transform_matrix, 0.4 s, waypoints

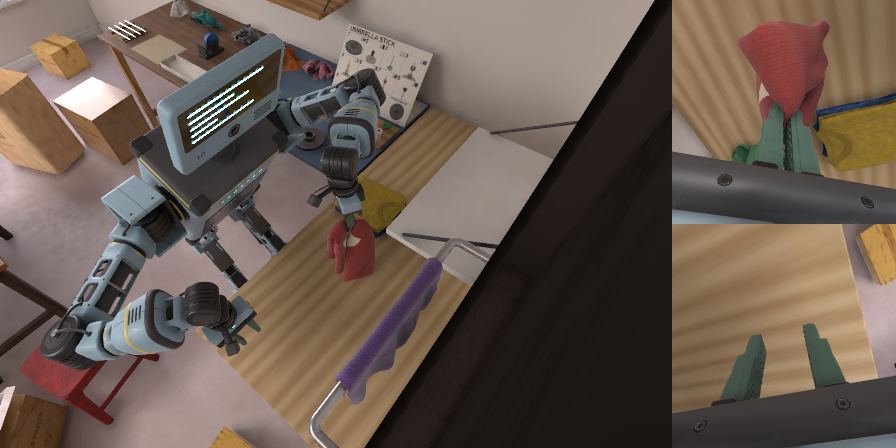R 466 -291 943, 17 17 -97, -17 -97 -20, 36. L 504 84 1042, 12 -1 -99, -81 58 -10, 4. Base. Camera 862 -385 1854, -38 44 -81, 79 61 -4
right matrix: 0.971 -0.171 0.167 0.466 -0.199 -0.965 0.169 -0.291 0.133 -0.197 -0.971 0.943; gripper: 0.036
left matrix: -0.580 -0.805 0.123 0.504 -0.812 0.584 -0.005 0.084 -0.068 -0.103 -0.992 1.042; gripper: 0.004
base: 0.000 0.000 0.000

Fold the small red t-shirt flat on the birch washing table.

right matrix: 0.971 -0.171 0.167 0.466 -0.199 -0.965 0.169 -0.291 0.132 -0.198 -0.971 0.943
left matrix: -0.424 -0.890 0.168 0.523 -0.903 0.429 -0.008 0.080 -0.065 -0.156 -0.986 1.033; gripper: 0.000
